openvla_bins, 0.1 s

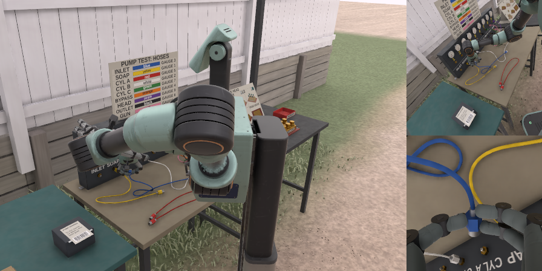R -365 189 1706, -9 75 66, -99 0 -14, 10, tips 0 -16 131, 12 9 131, -12 13 132. L -255 16 978, -3 -8 100, 90 44 7, 126, tips 0 102 126, 12 -103 129, -12 -103 129. Base. Camera 981, 3 -91 -42

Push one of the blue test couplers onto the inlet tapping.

129 128 128 128 128 128 0 128 128 128 128 128 128 128 128 128 129 128 128 128 128 128 255 128 128 128 128 128 128 128 128 128 128 128 128
